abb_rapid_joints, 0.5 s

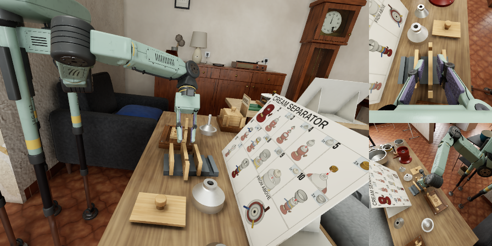R joints 64 114 -94 111 -101 103 126, 703 -216 113, 8 -64 -76, -99 -13 0, 30. Torso joints 541. Base. Camera 692 -746 368, 0 93 -37, 99 4 10
MoveAbsJ [63.8,113.8,-94.1,110.6,-100.8,102.7,126.1], vmax, fine, tool0;
g_MoveTo 29.5;
Set_torso [540.6];
Set_base [0.0,0.0,0.0];

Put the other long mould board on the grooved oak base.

MoveAbsJ [63.3,110.7,-98.5,111.7,-104.7,100.2,128.3], vmax, fine, tool0;
Set_base [0.1,0.0,0.0];
